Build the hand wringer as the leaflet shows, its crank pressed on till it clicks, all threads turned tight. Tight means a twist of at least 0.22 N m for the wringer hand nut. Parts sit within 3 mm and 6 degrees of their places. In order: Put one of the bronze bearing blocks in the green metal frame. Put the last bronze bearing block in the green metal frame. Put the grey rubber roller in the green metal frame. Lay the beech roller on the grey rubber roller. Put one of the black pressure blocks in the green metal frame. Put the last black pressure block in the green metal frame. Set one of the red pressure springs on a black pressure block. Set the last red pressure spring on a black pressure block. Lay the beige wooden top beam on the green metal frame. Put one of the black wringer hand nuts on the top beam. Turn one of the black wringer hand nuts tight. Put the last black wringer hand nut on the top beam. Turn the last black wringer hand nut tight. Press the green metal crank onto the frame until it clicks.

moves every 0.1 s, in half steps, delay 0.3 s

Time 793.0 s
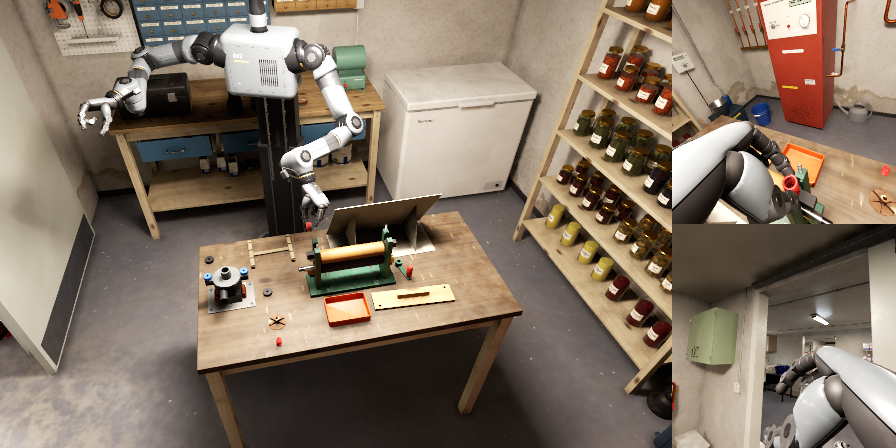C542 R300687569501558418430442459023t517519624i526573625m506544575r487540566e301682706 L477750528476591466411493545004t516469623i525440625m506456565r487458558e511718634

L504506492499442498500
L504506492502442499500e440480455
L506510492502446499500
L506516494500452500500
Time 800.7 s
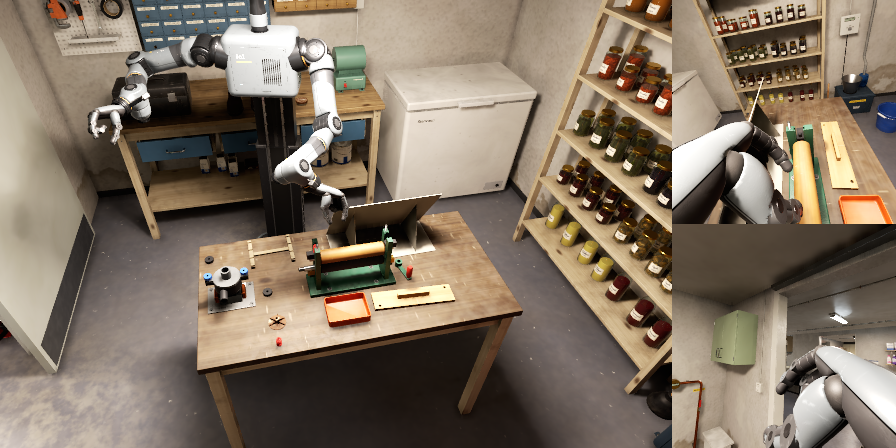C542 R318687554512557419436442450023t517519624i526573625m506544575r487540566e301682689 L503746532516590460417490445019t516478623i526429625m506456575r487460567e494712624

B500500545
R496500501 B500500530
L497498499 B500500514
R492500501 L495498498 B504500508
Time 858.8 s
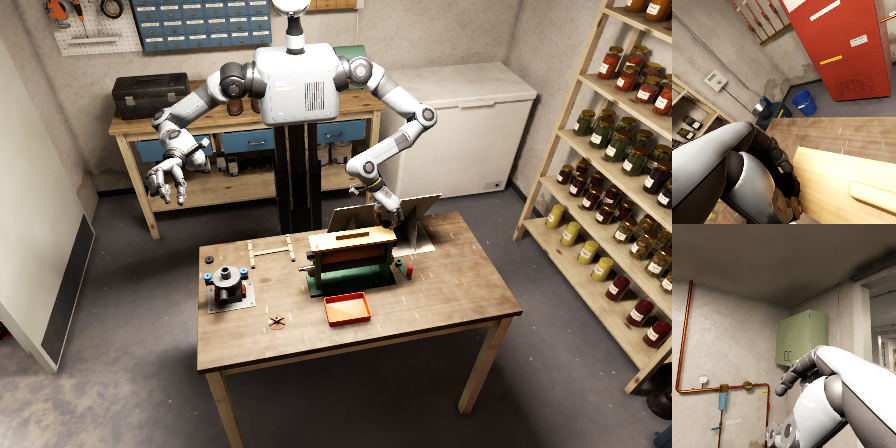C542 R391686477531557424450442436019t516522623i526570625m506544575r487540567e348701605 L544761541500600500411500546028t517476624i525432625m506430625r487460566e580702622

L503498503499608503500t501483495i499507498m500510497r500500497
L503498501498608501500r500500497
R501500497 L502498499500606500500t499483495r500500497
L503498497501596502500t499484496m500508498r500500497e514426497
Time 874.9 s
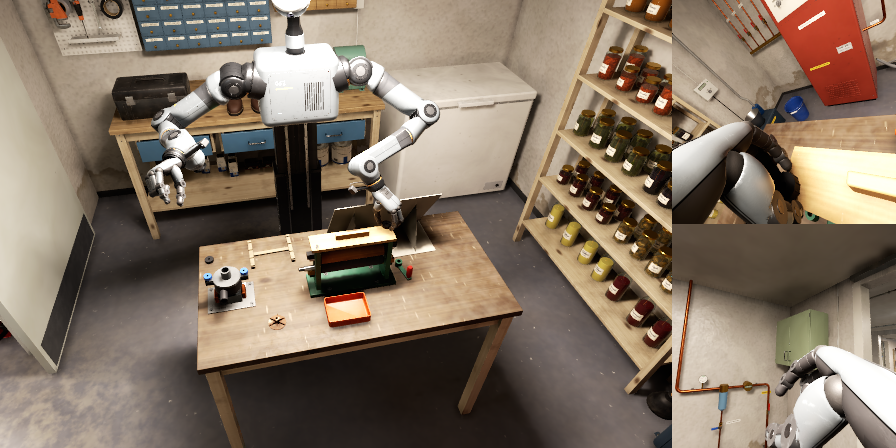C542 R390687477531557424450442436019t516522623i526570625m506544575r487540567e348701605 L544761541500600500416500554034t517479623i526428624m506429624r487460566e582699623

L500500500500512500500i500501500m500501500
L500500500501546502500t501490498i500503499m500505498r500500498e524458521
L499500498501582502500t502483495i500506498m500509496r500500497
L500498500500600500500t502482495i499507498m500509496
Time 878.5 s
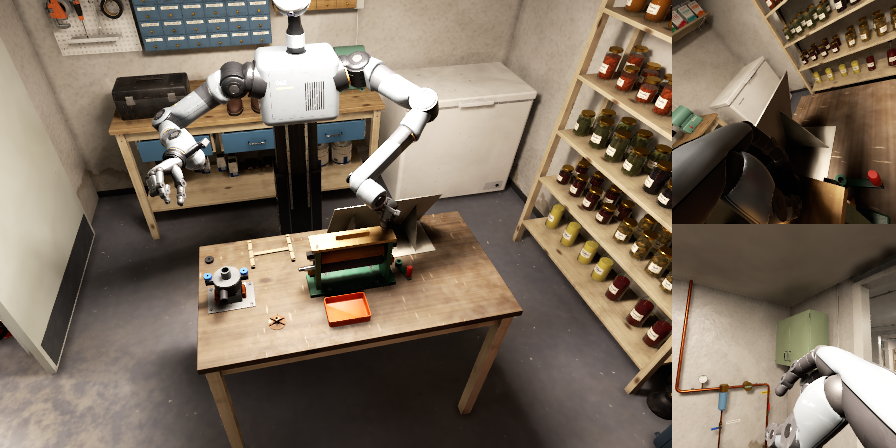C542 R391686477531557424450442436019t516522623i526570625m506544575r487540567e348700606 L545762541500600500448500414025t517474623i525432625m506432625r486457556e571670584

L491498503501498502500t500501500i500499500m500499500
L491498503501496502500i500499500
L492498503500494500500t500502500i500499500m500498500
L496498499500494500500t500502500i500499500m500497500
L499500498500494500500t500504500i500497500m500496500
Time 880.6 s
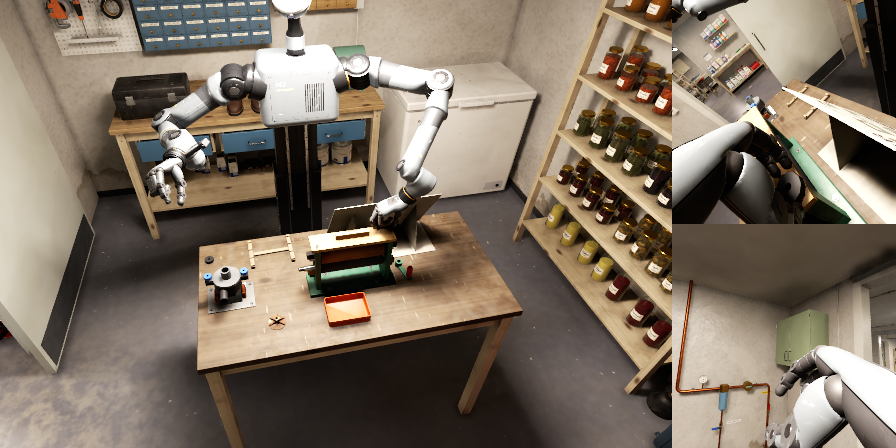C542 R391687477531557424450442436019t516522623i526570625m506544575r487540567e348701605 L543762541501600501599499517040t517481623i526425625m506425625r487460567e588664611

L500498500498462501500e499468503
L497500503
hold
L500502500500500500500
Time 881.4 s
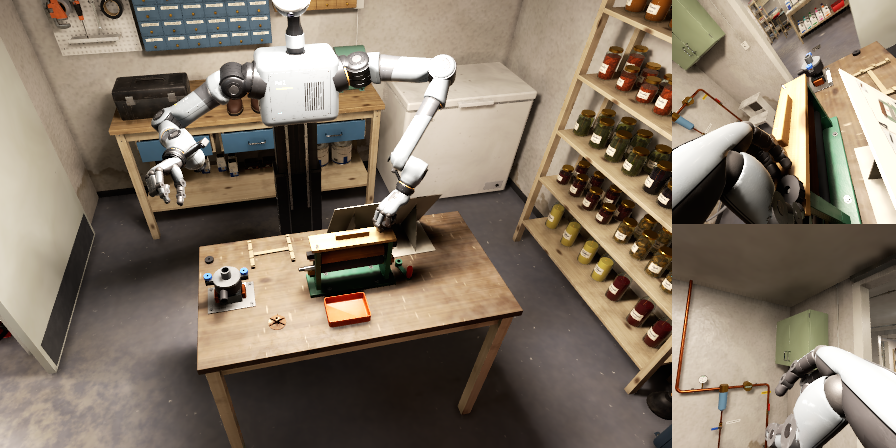C542 R390686477531557424450442436019t516522623i526570625m506544575r487540567e348701606 L543761541500600500576500565041t517482623i526425625m506425625r487460567e590655617

L500500500500506500500t500500499i500504500m500504500
L500500500500506500500t500492499i500502500m500502500
L500500500500504500500t501485498i500504499m500504499r500500497
L500500500500504500500t502479496i499507498m500507497
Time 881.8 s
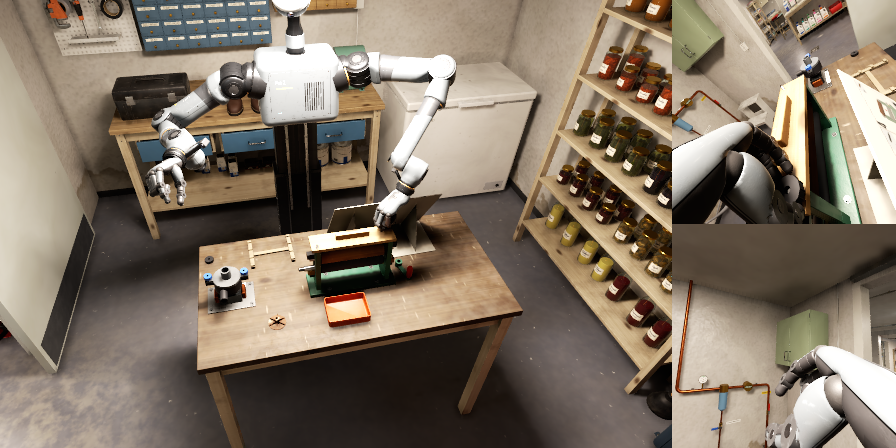C542 R390686477531557424450442436019t516522623i526570625m506544575r487540567e348701606 L543761541500600500577500564035t517482624i526431625m506431625r487460567e590655617

L497498499500506500500t502479495r500500497
R497500499 L497500497500524500500t502480495i499509498m500507498r500500497
R495502498 L495500498500550500500r500500497
L494498496500568500500t501481495r500500497
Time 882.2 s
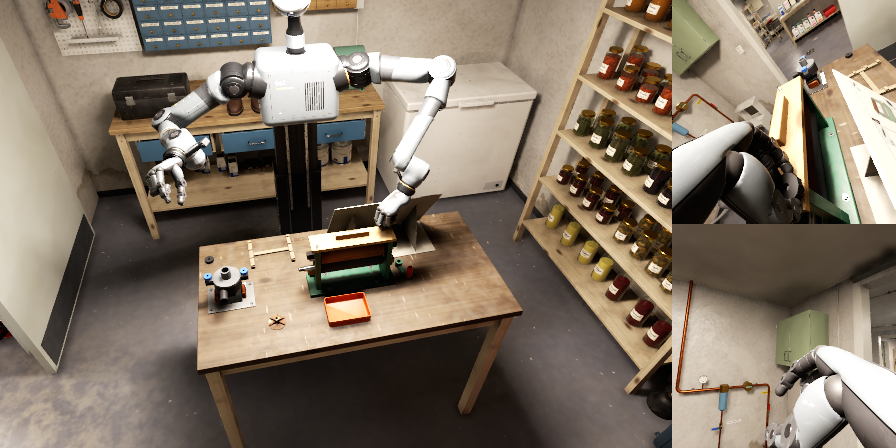C542 R391686478531557424450442436019t516522623i526570625m506544575r487540567e348701605 L544762541500600500579500561026t517477623i525434624m506435623r487460564e590656617

L494500496500584500500m500506498r500500497
L495500498501598502500t501482496i499507498m500504498
L495498498501606502500t500484496i500506498r500499498e470534432
L494500496501608502500t500486497m500503499r500499498
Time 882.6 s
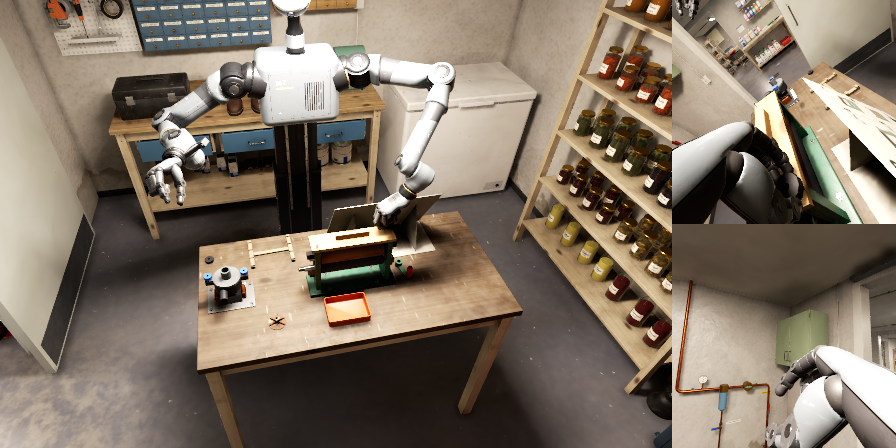C542 R390686478531557424450442436019t516522623i526570625m506544575r487540567e348701606 L544762541501600500596499527025t517477623i525434624m506436624r487460560e589661614

L492498496500608500500t500487497m500503499
L492498496500608500500r500499499e455518433
L492500496500608500500t500486497
L492498496500608500500r500499499e455504444
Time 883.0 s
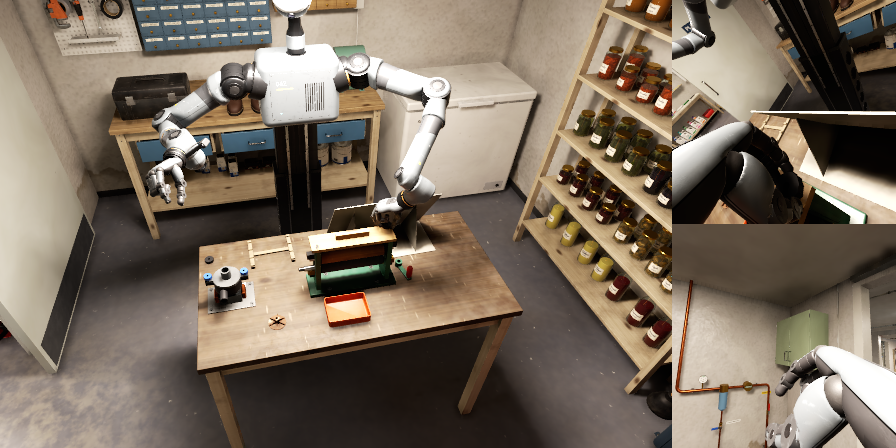C542 R391686477531557424450442436019t516522623i526570625m506544575r487540567e348701605 L544762542500600500588500453025t517476623i525434624m506436624r487459558e584669601

L492498496499608498500t499485497i499509498m500504499r500499499
L492500496499608498500t499486497
L493498498500608500500t498488497e479494476
L493498498500606500500t498489497i499508498
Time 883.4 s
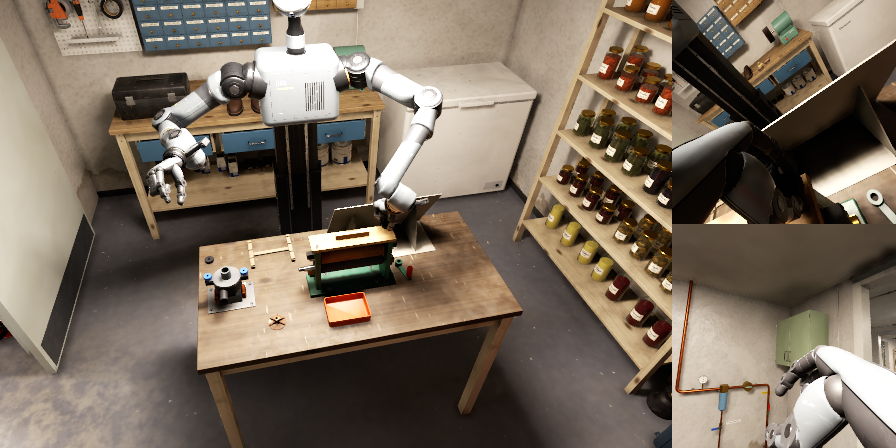C542 R391686477531557424450442436019t516522623i526570625m506544575r487540567e348701605 L544762542499600500529500404025t518475623i525432624m506435624r487458557e575671589

L493500498500578500500t498491497i499507498m500504498
L493500498500536500500t498492498
R500500500 Li499510498
Lt499489497i499511497m500506498
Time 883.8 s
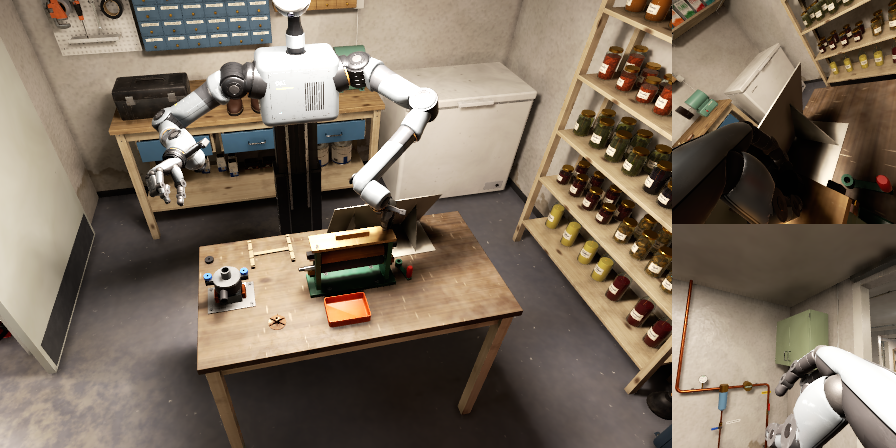C542 R390686477531557424450442436019t516522623i526570625m506544575r487540567e348701606 L544762542500600500455500411025t518474623i526431625m506434624r486457556e571670584

L493498498t499487497m500507498
Lt500494499i500505499m500503499
L493498498498498501500t500501500i500499500m500499500
L495498498498496501500i500498500
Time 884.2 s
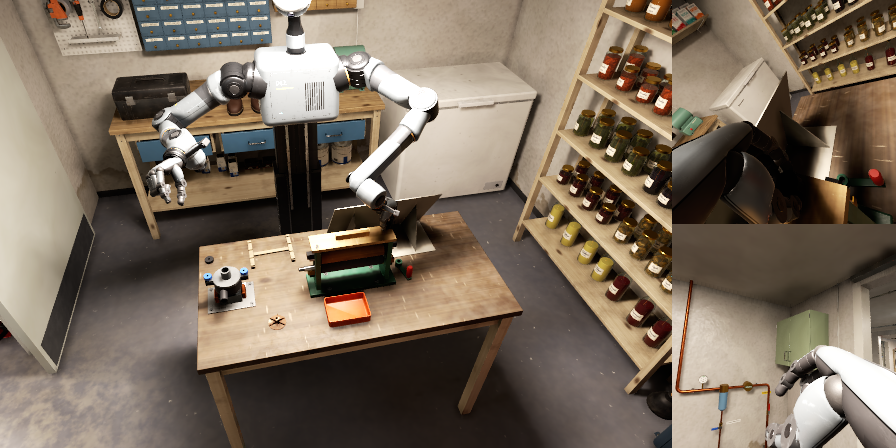C542 R391686477531557424450442436019t516522623i526570625m506544575r487540567e348701606 L544762541500600501448500415025t517474623i525432625m506434624r486457556e571670584

L496500499500494500500t500502500i500498500m500498500
L497500499499494498500t500503500i500499500m500498500
L499500498500494500500t500505500i500497500m500496500
L502500499500466500500t500505500i500496500m500494500r500502504
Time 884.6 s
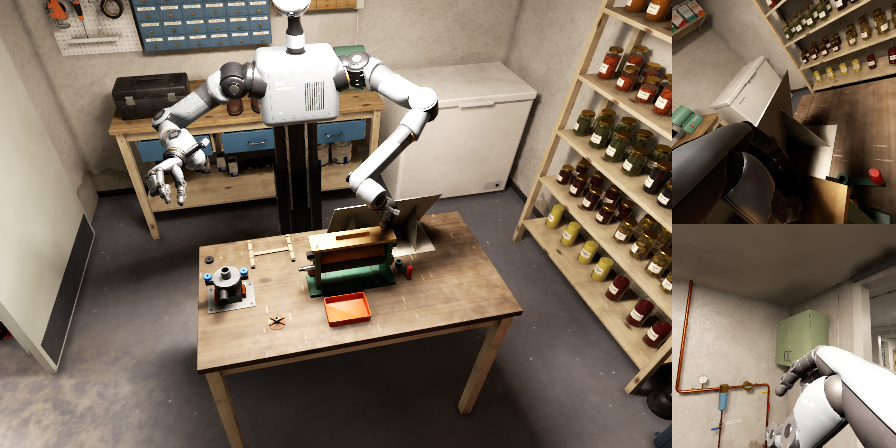C542 R390686477531557424450442436019t516522623i526570625m506544575r487540567e348701606 L544761541500600500450500414028t517475623i526429625m506432624r486457556e571670584

L503500501500424500500r500501505e503504503
L501500502500400500500r500500507
L500500500500394500500i500501500r500501506
L501500502500394500500i500501500r500501505
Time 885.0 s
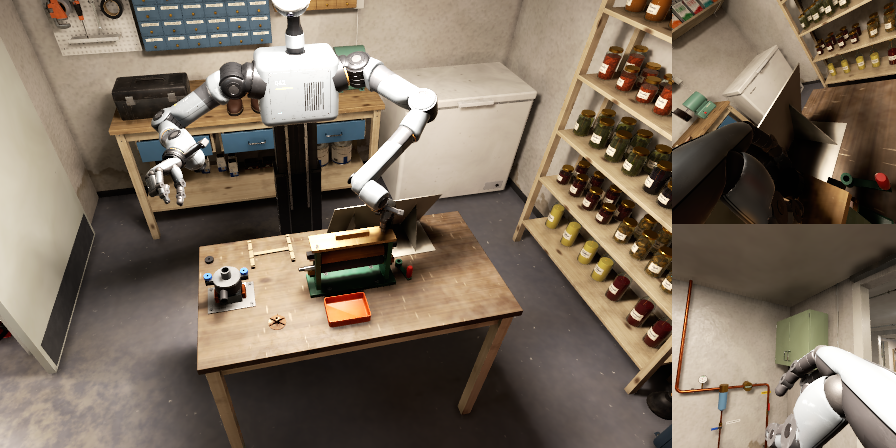C542 R390687477531557424450442436019t516522623i526570625m506544575r487540567e348701606 L543762541500600500467500406037t517480623i526425625m506427624r487459558e571671584

L503498501500392500500e535494541
L501500502500392500500
L501500502500394500500r500500501
L499500503498394501500e541482564
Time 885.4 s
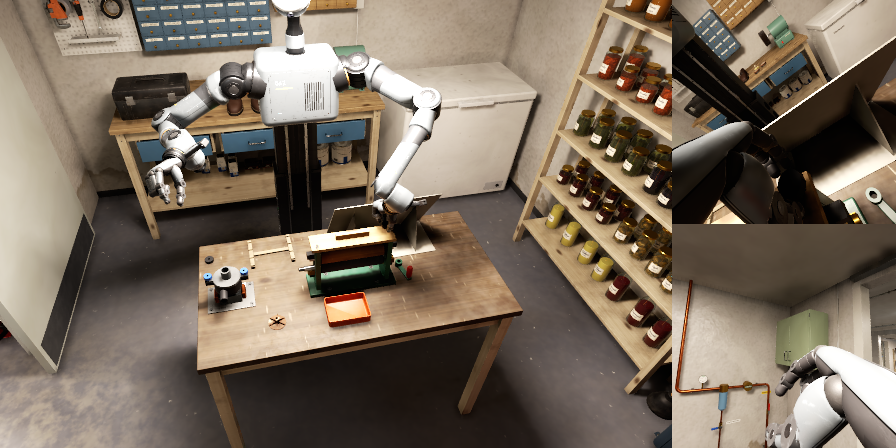C542 R390687477531557424450442436019t516522623i526570625m506544575r487540567e348701606 L543762541500600500543500410039t517481623i526425625m506426624r487460565e575672589

L500498500498392501500
L500500500498392501500
L498502501498394501500e532462567
R498498501 L498498501498410501500
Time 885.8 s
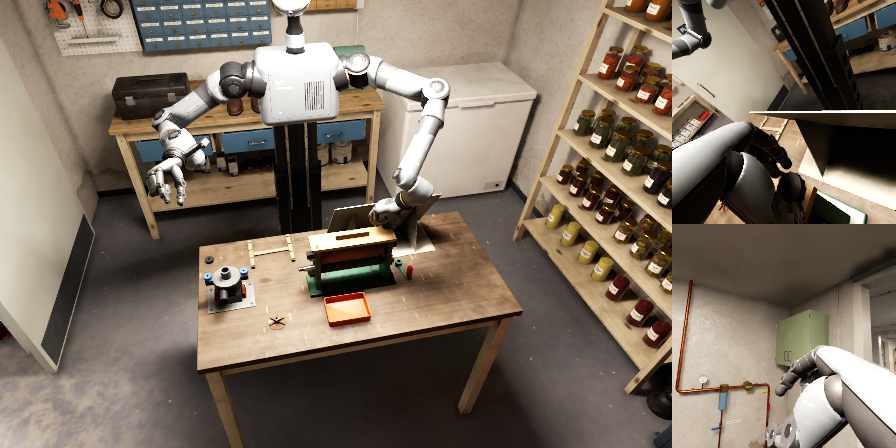C542 R390686477531557424450442436019t516522623i526570625m506544575r487540567e348700606 L543762541501600500595499468039t517481623i526425625m506426624r487460567e583669601

L498498501498432501500
L498500501500444500500
L500502500500448500500e500466506
L498498501498462501500t500500501
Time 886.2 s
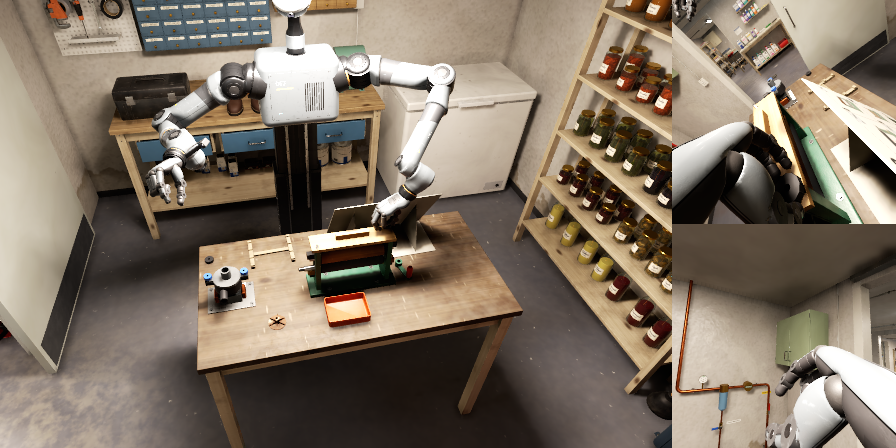C542 R390686478531557424450442436019t516522623i526570625m506544575r487540567e348701605 L543761541500600500592499538039t517481623i526425625m506426624r487460567e589662614

hold
hold
L498500501500500500500m500499500
Lt500498500
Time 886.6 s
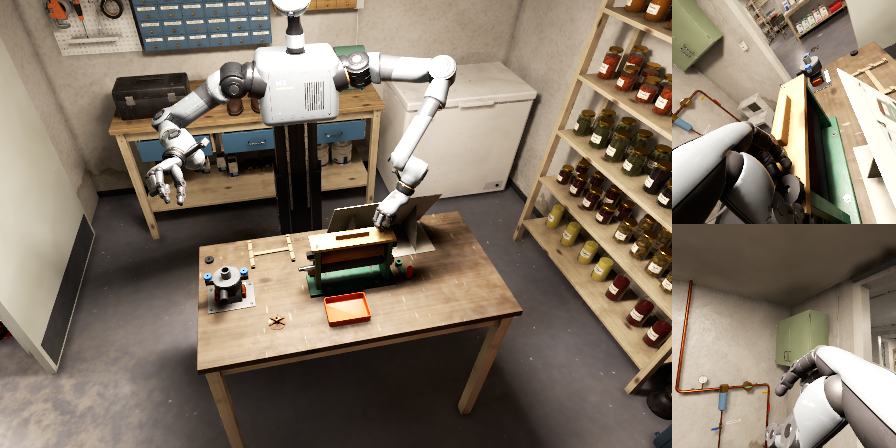C542 R390686477531557424450442436019t516522623i526570625m506544575r487540567e348700606 L543761541500600500576500565041t517483624i526425625m506426624r487460567e590656617

R502500499 L500502500
Li500501500
Li499506500m500504501
L500500500500502500500
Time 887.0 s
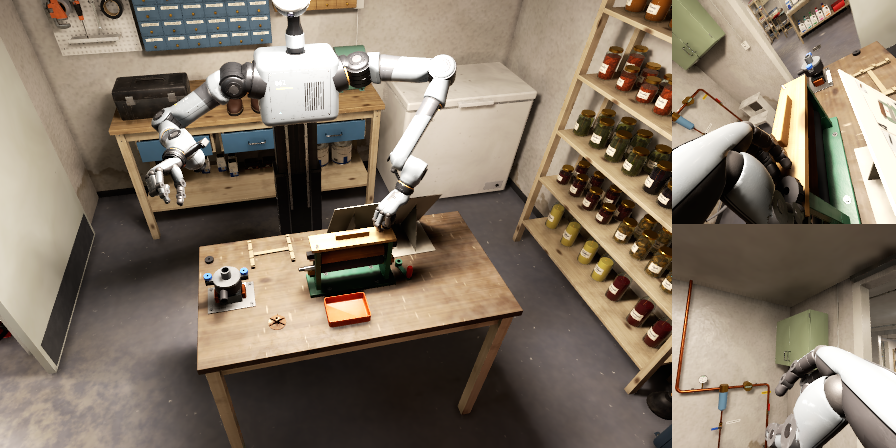C542 R390686477531557424450442436019t516522623i526570625m506544575r487540567e348701606 L543761541500600500576500565041t517482624i526425625m506425624r487460567e590655617

L500500500500504500500i499506500m500505500
L500500500500506500500i500504500m500506500
L500500500500506500500t500494499i500502499m500502499
L500500500500504500500t501488498i500504499m500503499r500500498
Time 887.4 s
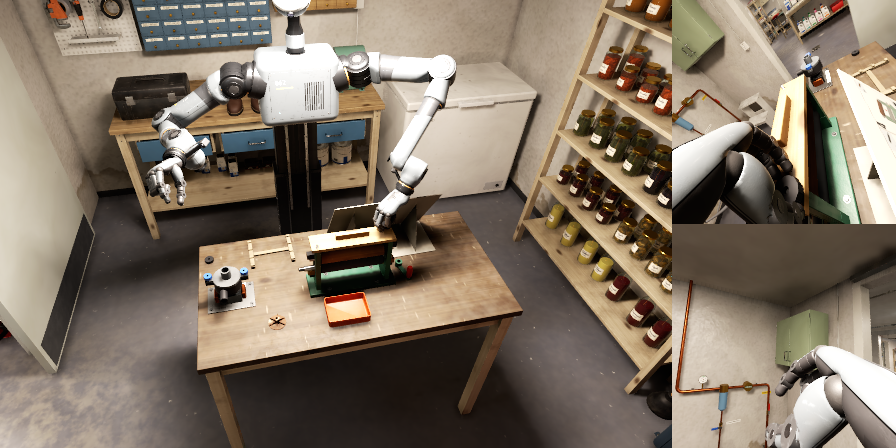C542 R391686477531557424450442436019t516522623i526570625m506544575r487540567e348701605 L543762541500600500576500565036t517482624i526430625m506428625r487460567e590655617

L500500500500504500500t501481496i500506498m500505497r500500497
L499498498500506500500t502480495i499507498m500507497r500500497
R497502499 L496498495500522500500t501479495i499508498m500507498r500500497
R495502498 L496498495500550500500t501481495r500500497e502542493
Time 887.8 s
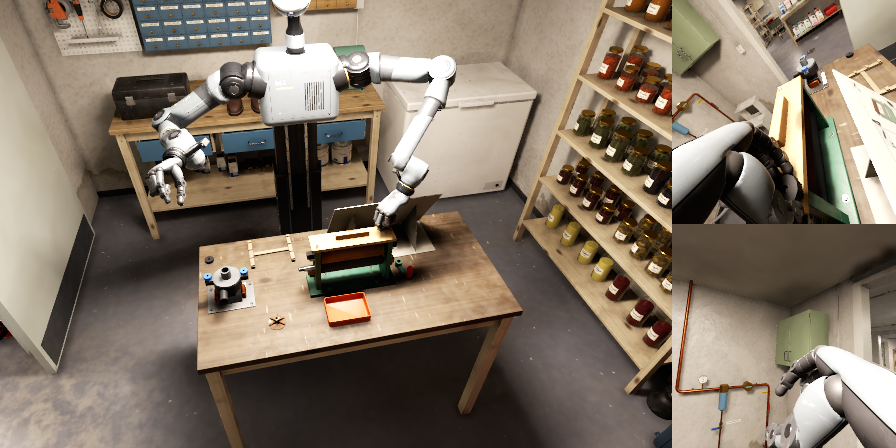C542 R391686477531557424450442436019t516522623i526570625m506544575r487540567e348701605 L543762541500600500579500562029t517479624i525434624m506432624r487460566e590656617

R495502498 L494498496500570500500r500500497
L496498495501584502500r500500497
L496498495501598502500r500500497
L494498496501606502500t501482495i500506498
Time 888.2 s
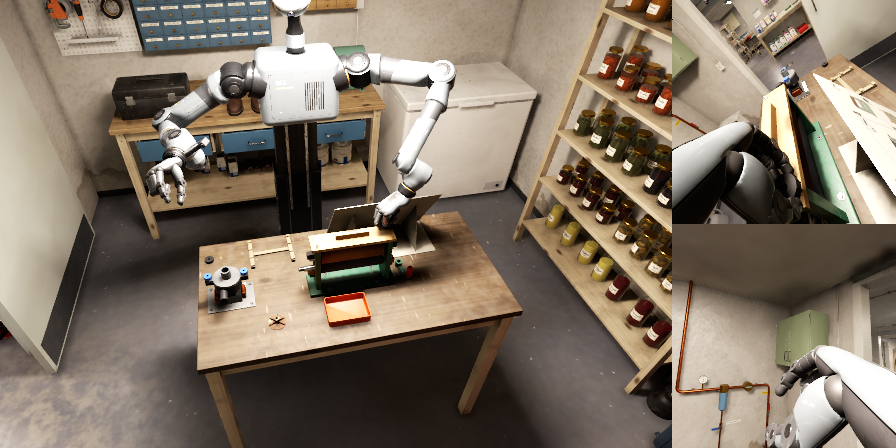C542 R390686478531557424450442436019t516522623i526570625m506544575r487540567e348701605 L544762542501600500591499541024t517476623i525436624m506435623r487459562e590660617

L494498494500608500500t500483496m500504498r500499498e461530425
L494498494500608500500t500484496e457522426
L492498494500608500500r500499499e454520429
L492498494500608500500t499484496m500505499r500499499e455516439
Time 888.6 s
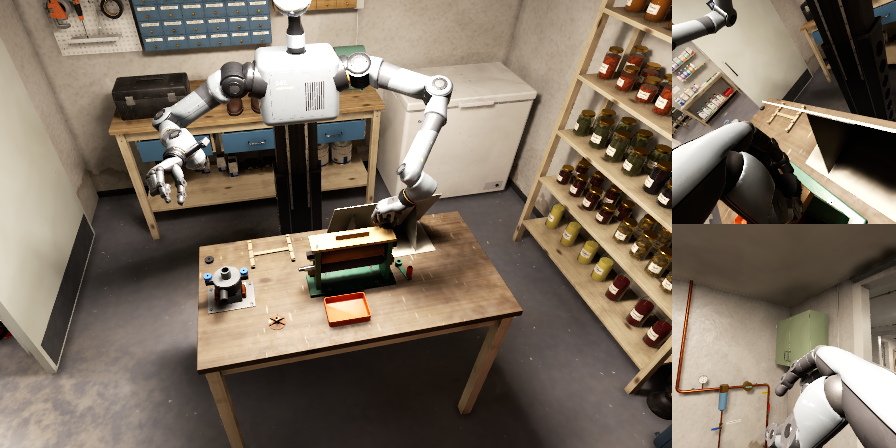C542 R391686478531557424450442436019t516522623i526570625m506544575r487540567e348701606 L544762542500600500596500471024t518476623i525436624m506435623r487459559e586669607

L492498494500608500500t499482496i499508498r500499499e457506445
L492498494500608500500t499482495m500506498r500499499e462492452
L490498497500608500500t498484496e470486462
L490498497500608500500t498486497m500506498e478486474
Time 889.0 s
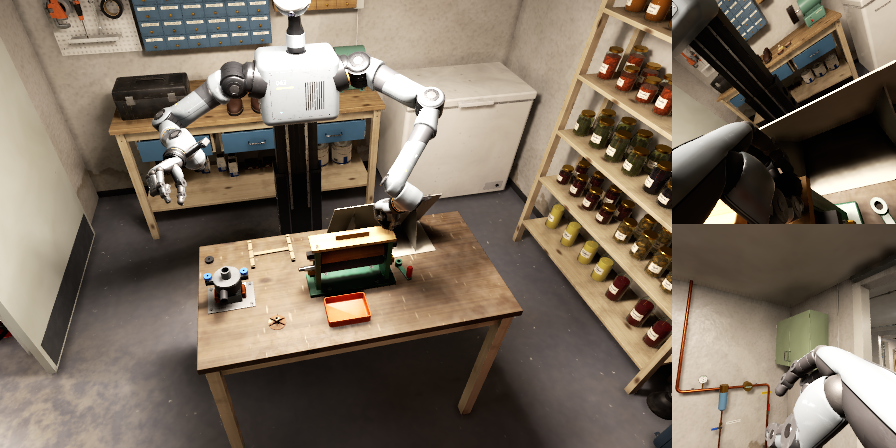C542 R391686478531557424450442436019t516522623i526570625m506544575r487540567e348701606 L545762542500600500547500412025t519476623i525435624m506434623r487458557e578673593

L490498497500608500500t498487497
L490498497499578498500t498488497i499508498m500505498
R500500500 L491498499499534498500t498490497i500507498
Lt498491498
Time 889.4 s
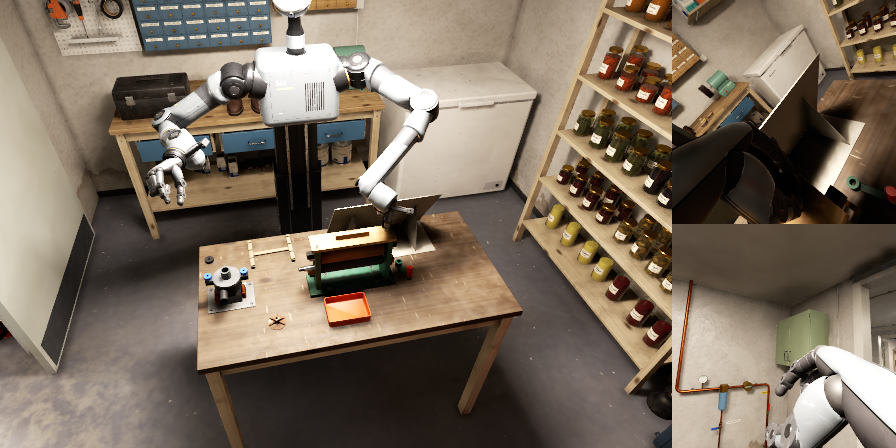C542 R390686477531557424450442436019t516522623i526570625m506544575r487540567e348701606 L545762541499600500471500404024t518475623i525434624m506433624r486457556e572671585

Li499508498
hold
Lt499496499i500504499m500503499
L492498501498498501500t501500500i500499500m500500501
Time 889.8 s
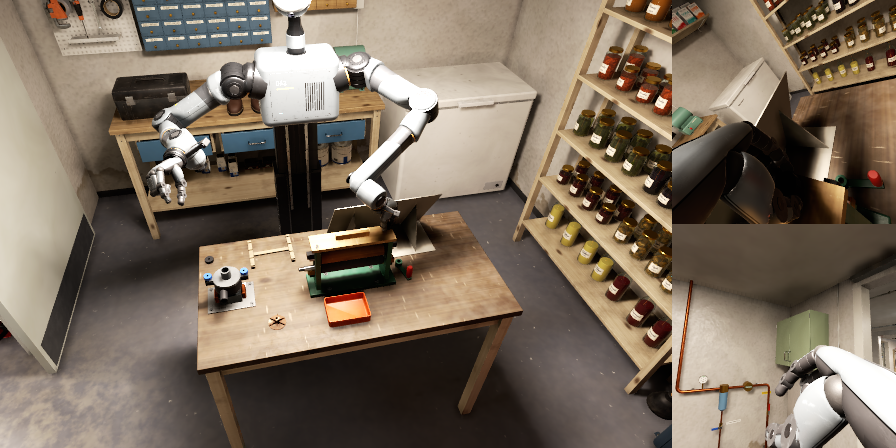C542 R391686477531557424450442436019t516522623i526570625m506544575r487540567e348701605 L545762541500600500448501414025t518475623i525433624m506433624r486457556e571671584

L492498501498496501500t500501500m500499500
L492498501500496500500t500502500i500499500m500498500
L494498500500496500500t499503500i500499500m500498499
L496500499500494500500t500504500i500497500m500496500
L498500501500464500500t499505500i500495500m500495500r500502504
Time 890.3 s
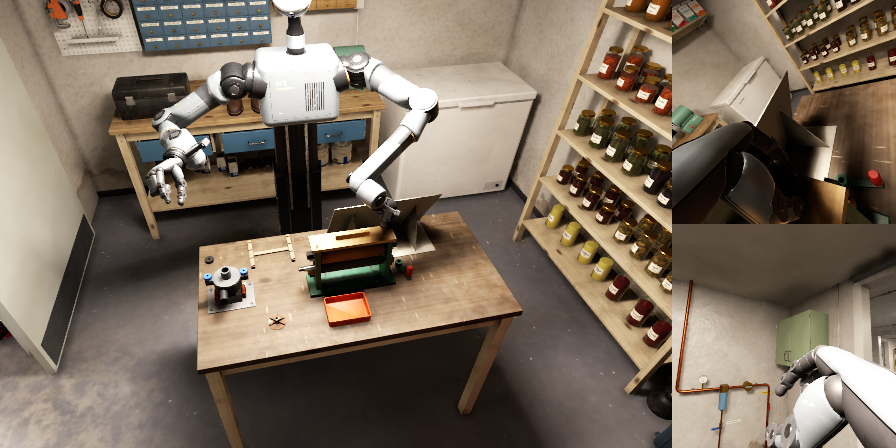C542 R391686477531557424450442436019t516522623i526570625m506544575r487540567e348701605 L544762541500600500450500414028t519476623i526431625m506431625r486457556e571670584

L498500501500426500500i500495499r500501505
L500500500500402500500r500500506e511506513
L502500499500396500500i500499500r500501506
L502500499500396500500i500501500
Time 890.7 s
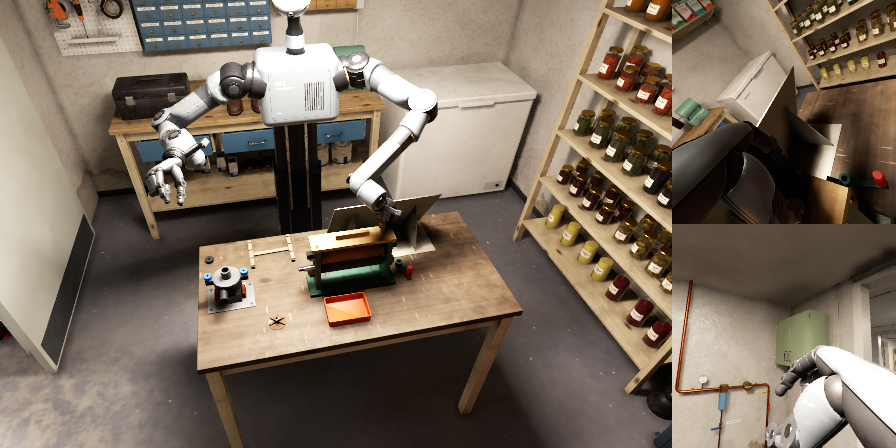C542 R390686477531557424450442436019t516522623i526570625m506544575r487540567e348701605 L543762541500600500460500408036t518479623i526427625m506427624r487458557e571671584

L501500502500396500500r500501504e532498537
L501500502498396501500i500501500
L500498500498396501500
L501500502500396500500e544478565
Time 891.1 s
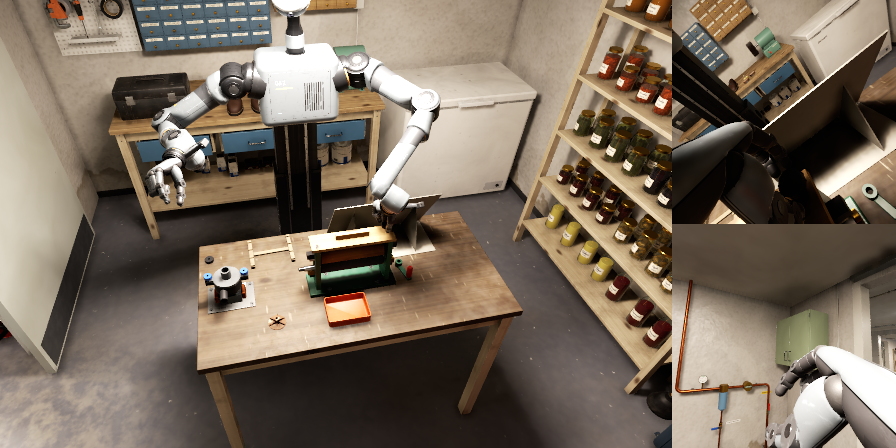C542 R390687477531557424450442436019t516522623i526570625m506544575r487540567e348701605 L543762541501600500533500406040t517482623i526424624m506425624r487459565e574673589

L500500500498396501500
L502500499498396501500
L502498499498396501500e531466570
R499500503 L500498500498406501500
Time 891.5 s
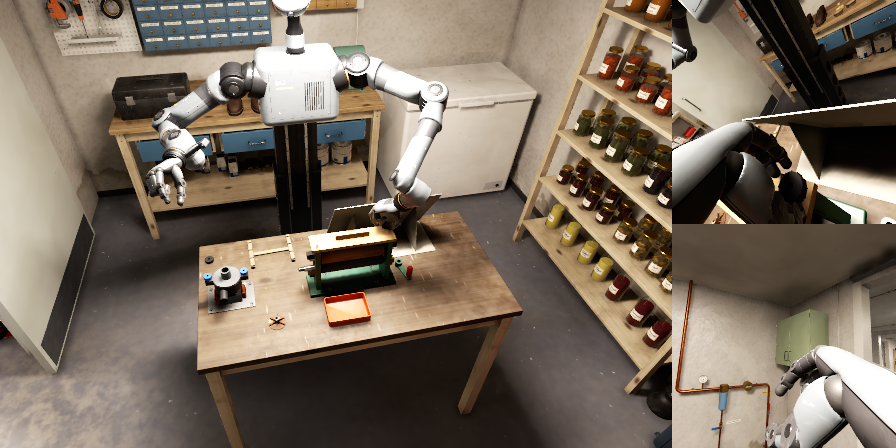C542 R391687477531557424450442436019t516522623i526570625m506544575r487540567e348701605 L543762541501600500590500456040t517482623i526425624m506425624r487459567e583670600

L499500503498418501500
L499502503499426498500e507458525
R497500499 L498500501497440499500
L497498499498456501500
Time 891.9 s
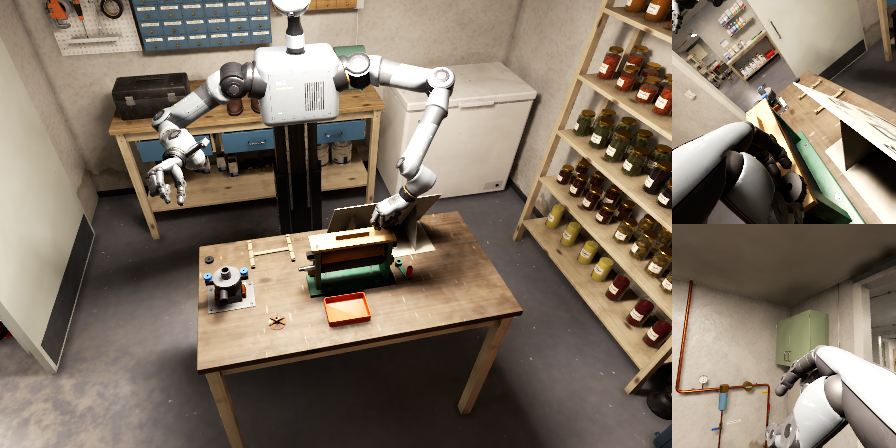C542 R391686477531557424450442436019t516522623i526570625m506544575r487540567e348701605 L544761540500600500596499529040t517482623i526425624m506425624r487459567e589663614

L496502501498464501500
L498500501498466501500
R504498501 L498500505499466503500
L499500504498464501500t500499500
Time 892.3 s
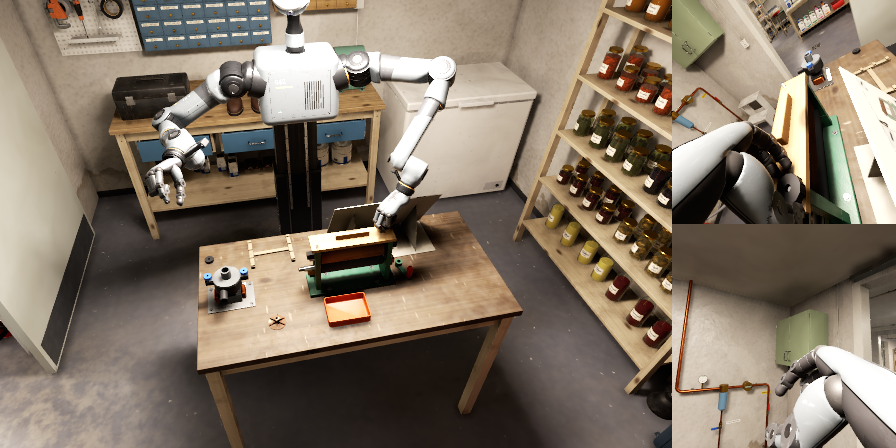C542 R390687477531557424450442436019t516522623i526570625m506544575r487540567e349700606 L544762541501600501573499568040t517482623i526425624m506425624r487459567e590657618

L499500503499452498500
L500500500500434500500
L501500497498422501500
L501500497497410499500
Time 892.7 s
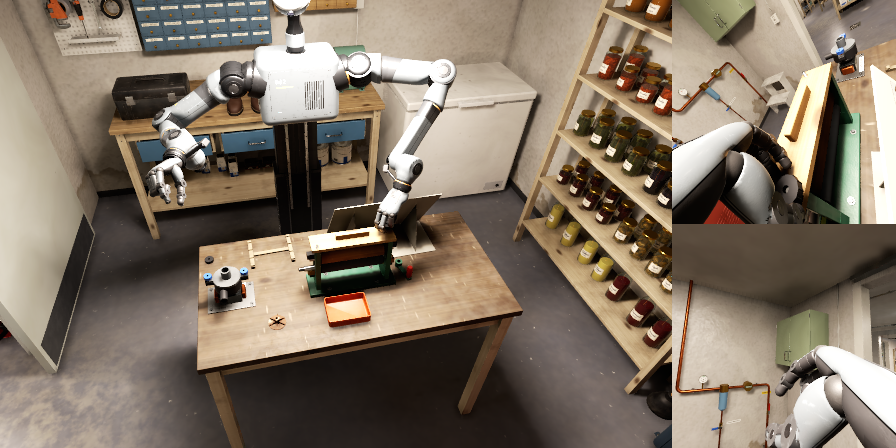C542 R391686477531557424450442436019t516522623i526570625m506544575r487540567e349700606 L543762541500600500554500584041t517482623i526425624m506425624r487459567e592663626

L502500499497400499500
L500500500497394499500e480580479
L498500501500394500500
L496500501502396499500
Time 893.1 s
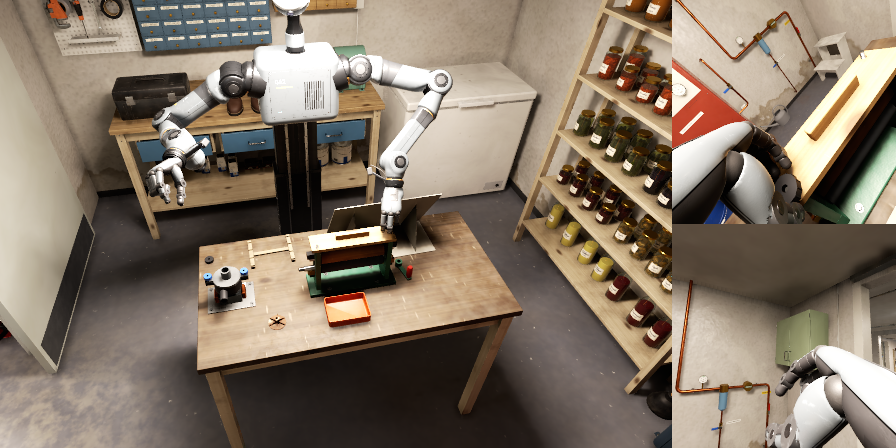C542 R390686477531557424450442436019t516522623i526570625m506544575r487540567e349700606 L544762541500600501501499600040t517482623i526425624m506425624r487459567e591676633

L496500501501406497500e456576448
L496502501501444497500
L496500501502480499500
hold
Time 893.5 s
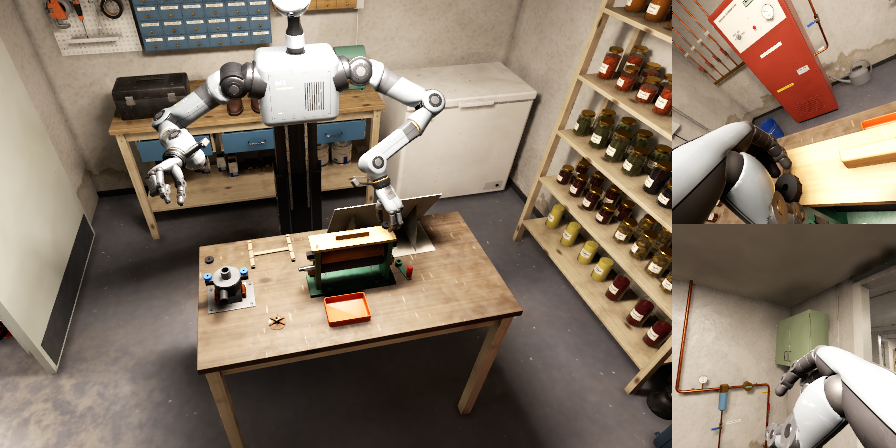C542 R391686477531557424450442436019t516522623i526570625m506544575r487540567e348701605 L544761541499600500430500572040t517482623i526425624m506425624r487459567e585694627

hold
hold
hold
hold
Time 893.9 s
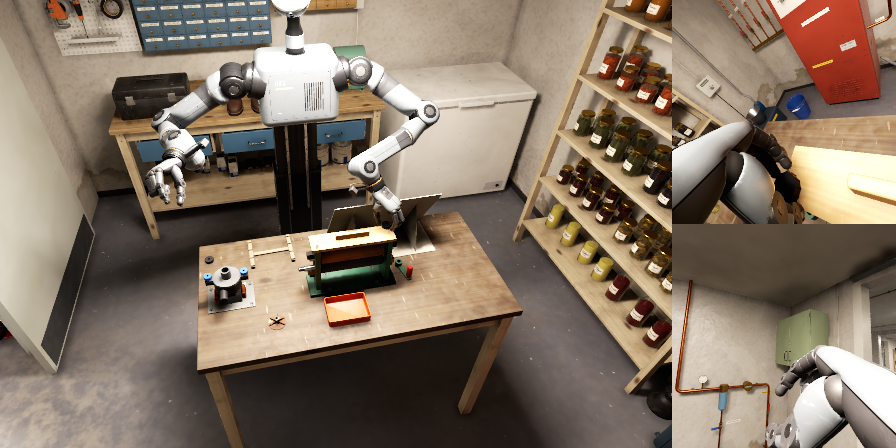C542 R390687477531557424450442436019t516522623i526570625m506544575r487540567e348701605 L544761541500600500414500551040t517482623i526425624m506425624r487459567e582699622

L497502499
hold
hold
hold
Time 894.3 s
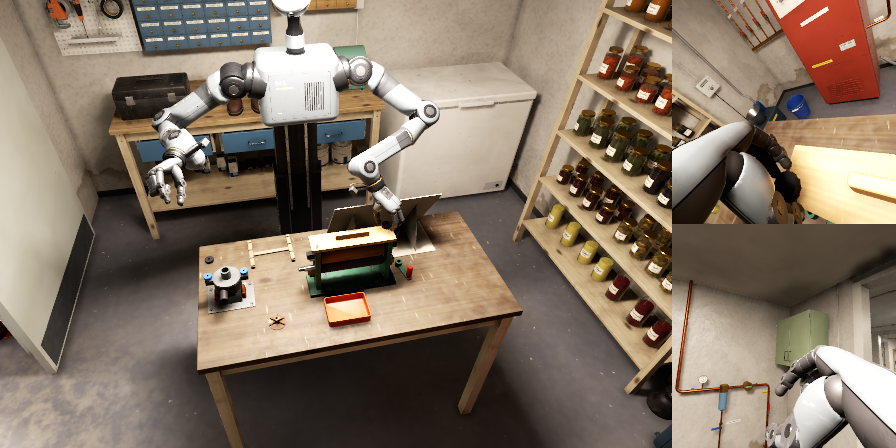C542 R390687477531557424450442436019t516522623i526570625m506544575r487540567e348701605 L544762541500600500414500552040t517482623i526425624m506425624r487459567e582699622

L500498500500502500500t500495500i500504500m500504500
L500500500500504500500
L500500500500506500500i500504500m500504500
Lt500496500i500504500m500504500
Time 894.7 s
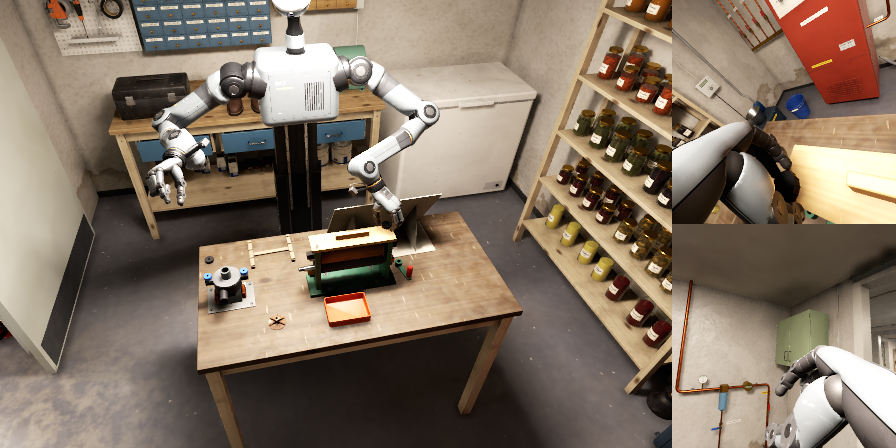C542 R391686477531557424450442436019t516522623i526570625m506544575r487540567e348701605 L543762541500600500415500552040t517482623i526425624m506425624r487459567e581699622

L500500500500504500500t500496500i500504500m500504500
L500500500500504500500t500496500i500504500m500499500
L500500500500506500500t500497499i500501500m500501499r500500499
L500500500500512500500t501492498i500502499m500504498r500500497
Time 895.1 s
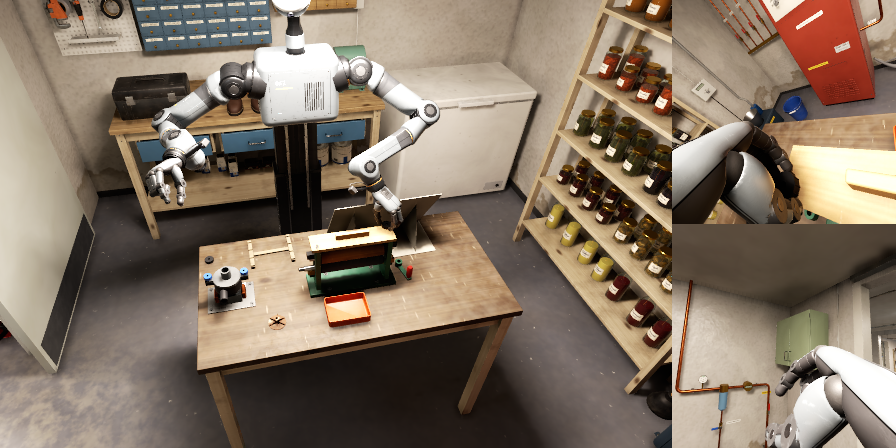C542 R391686477531557424450442436019t516522623i526570625m506544575r487540567e348701605 L543762541500600500416500555029t517476624i526430624m506430624r487459567e582699623

R498500501 L500500500500544500500t501489497i500504499m500507498
L500500500500580500500r500500497
L500498500500598500500t501487497i500506499m500507499r500500497e539418544
L502498499499602503500t501485496m500508498r500500497
